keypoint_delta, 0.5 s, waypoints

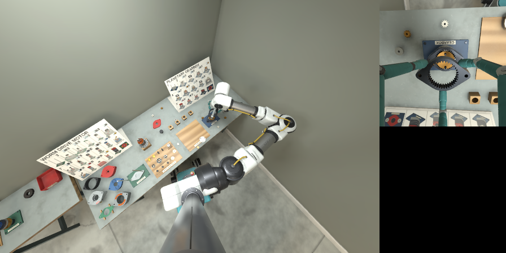R 182 882 455, 1 100 5, -99 1 -13, 65, tips 0 -38 198, 33 20 199, -35 21 199. Base. Camera 1012, 0 93 36, 100 0 0

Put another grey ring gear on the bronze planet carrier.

R500518497483502496512500498t500514498i478490495m523487494
